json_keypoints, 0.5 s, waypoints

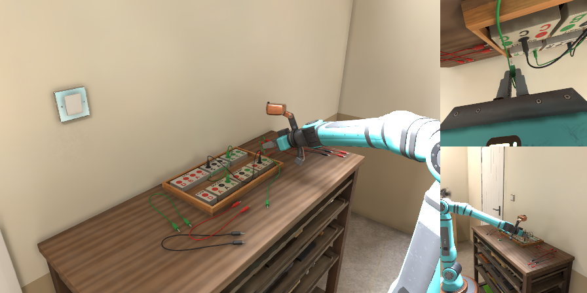R 722 -94 102, 86 23 -45, -26 97 0, 10. Base. Camera -187 695 632, 77 -48 -41, -54 -84 -1
{"arm": {"points": [618.7, -121.9, 156.0, 726.1, -108.6, 102.1, 718.4, -79.6, 102.2]}, "base": [0.0, 0.0, 0.000]}

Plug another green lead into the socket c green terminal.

{"arm": {"points": [618.4, -120.7, 122.1, 724.3, -103.7, 67.3, 719.3, -84.3, 67.3]}, "base": [-0.1, 0.0, 0.001]}
